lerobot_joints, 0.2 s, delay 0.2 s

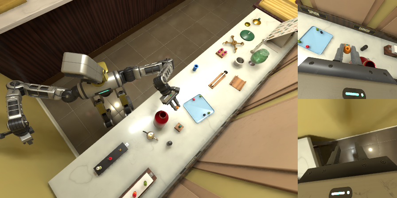R joints 58 122 -36 121 -86 98 78, 236 -529 970, 13 -39 -91, -95 -31 0, 45. L joints 128 77 -87 117 -109 97 56, 440 401 1077, 71 31 -63, 40 -92 0, 22. Torso joints 243. Base. Camera 618 96 1905, -33 18 -92, 41 91 4
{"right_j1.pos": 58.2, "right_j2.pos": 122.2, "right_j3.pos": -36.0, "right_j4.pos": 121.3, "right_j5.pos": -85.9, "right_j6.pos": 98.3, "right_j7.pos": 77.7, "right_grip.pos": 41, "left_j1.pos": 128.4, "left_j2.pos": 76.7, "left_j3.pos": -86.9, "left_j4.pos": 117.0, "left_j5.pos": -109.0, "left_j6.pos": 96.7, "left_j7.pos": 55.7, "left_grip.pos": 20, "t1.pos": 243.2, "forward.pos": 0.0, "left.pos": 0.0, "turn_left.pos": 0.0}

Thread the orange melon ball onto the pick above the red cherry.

{"right_j1.pos": 58.1, "right_j2.pos": 122.2, "right_j3.pos": -35.6, "right_j4.pos": 121.0, "right_j5.pos": -85.8, "right_j6.pos": 98.6, "right_j7.pos": 77.5, "right_grip.pos": 41, "left_j1.pos": 131.9, "left_j2.pos": 61.6, "left_j3.pos": -86.5, "left_j4.pos": 116.0, "left_j5.pos": -101.8, "left_j6.pos": 98.4, "left_j7.pos": 64.2, "left_grip.pos": 13, "t1.pos": 241.3, "forward.pos": -0.2, "left.pos": 0.1, "turn_left.pos": 0.0}
